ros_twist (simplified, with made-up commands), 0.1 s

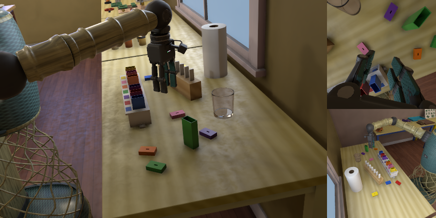R 777 -327 166, -1 0 -100, -59 -81 1, 43. Camera 802 -1383 604, -3 89 -45, 99 -2 -11

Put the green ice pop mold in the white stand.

twist: {linear: {x: 0.092, y: -0.213, z: -0.021}, angular: {x: 0.04, y: 0.02, z: -0.51}}
gripper: {position: 0.043}
